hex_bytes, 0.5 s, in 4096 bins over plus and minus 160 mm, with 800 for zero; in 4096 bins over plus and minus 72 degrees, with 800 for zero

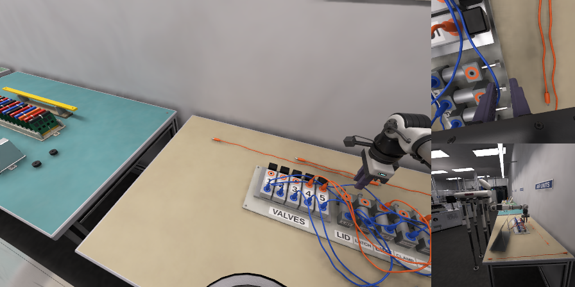R 458 514 364, 0 100 0, 38 0 92, 21. Base. Camera 592, 0 69 73, 100 0 0

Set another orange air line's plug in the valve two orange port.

7FA7B07E8800800800CE9800800800
